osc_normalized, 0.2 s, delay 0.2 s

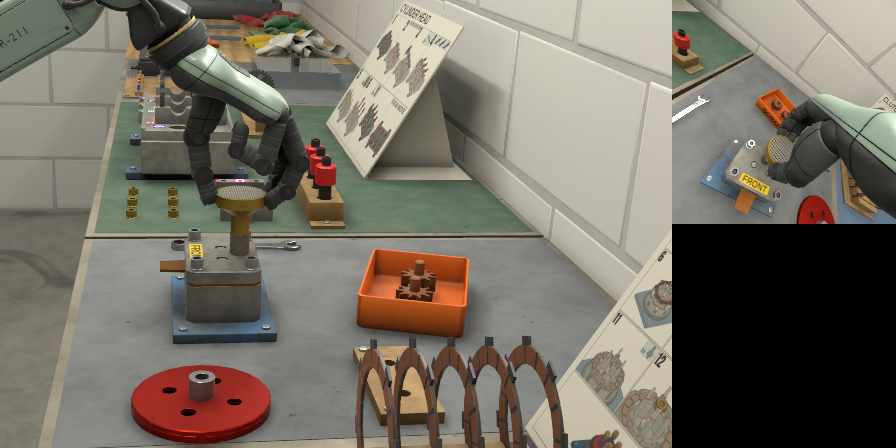R 514 201 144, -1 0 -100, 89 45 -1, 48, tips 20 22 149, 31 88 150, 8 89 149, -13 52 67. Camera 911 -761 452, -27 91 -31, 95 30 5

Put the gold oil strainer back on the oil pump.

[0.000, 0.000, 0.000, 0.000, 0.000, 0.000, 0.08, 0.000, -0.019, -0.002, 0.001, 0.019, 0.001, 0.000, 0.019, 0.003, 0.000, 0.000, 0.000]
